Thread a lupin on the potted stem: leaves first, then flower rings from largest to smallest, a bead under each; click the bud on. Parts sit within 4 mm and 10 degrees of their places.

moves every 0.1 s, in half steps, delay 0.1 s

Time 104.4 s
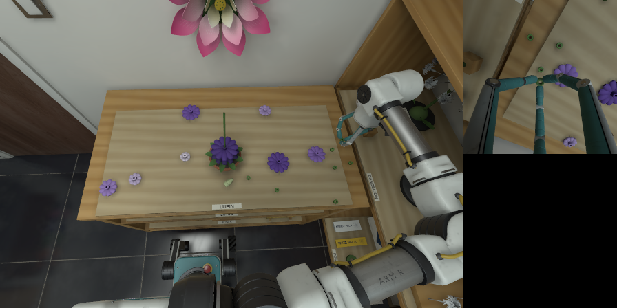C566 R608678346500600501400500494012t500488699i511506699m489506699e605605253

R394388488497496501500t500502499m505498498
R393388487
R389390486
R387396485500498500500
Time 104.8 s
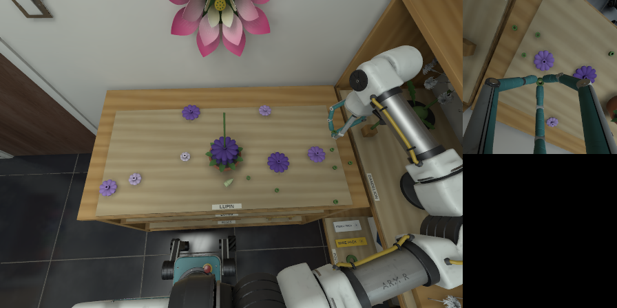C566 R589658344500600500400500492012t500488699i511506699m489506699e604599253

R382398486500496500500
R379404485e478450527
R374408485499496502500
R372414485
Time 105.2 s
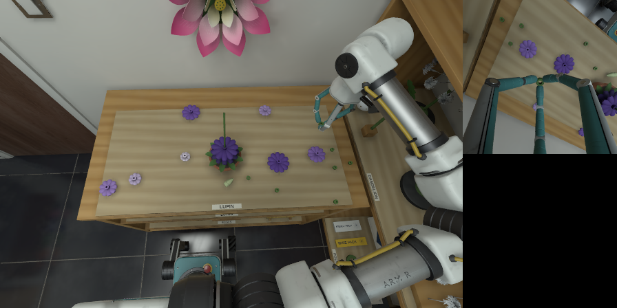C566 R572644342501600501400501490012t500488699i511506699m489506699e602594256

R370418484499496502500
R368422483
R364426484e456438544
R362430483497498501500e452436543
